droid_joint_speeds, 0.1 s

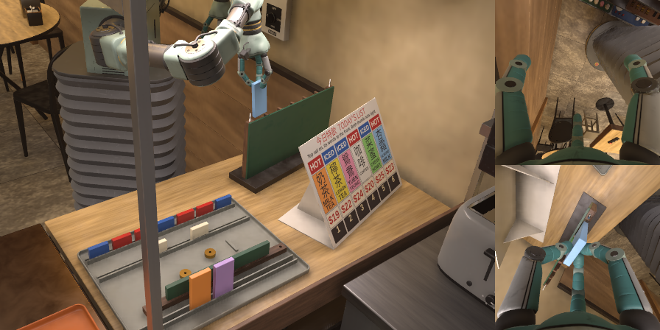R joints 100 40 -75 115 -135 134 66, 464 -184 333, 19 -5 -98, -75 64 -17, 11, tips 0 -17 146, 10 7 145, -8 7 145. L joints -25 130 34 142 -86 76 -44, 299 262 288, 0 0 -100, 0 -100 0, 142, tips 0 82 147, 71 -41 147, -71 -41 147. Torso joints 457. Base. Camera 525 -1626 974, -5 84 -54, 100 9 5

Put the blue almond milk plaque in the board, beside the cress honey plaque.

[-0.02, 0.05, 0.03, 0.01, 0.07, -0.01, -0.04, 1.00, 0.000, 0.000, 0.000, 0.000, 0.000, 0.000, 0.000, 0.000, 0.000, 0.00, 0.00, 0.00, 0.00, 0.00, 0.00, 0.00, 0.00, 0.000, 0.000, 0.000, 0.000, 0.000, 0.000, 0.000, 0.000, 0.000, 0.000, 0.000, 0.000, 0.00]
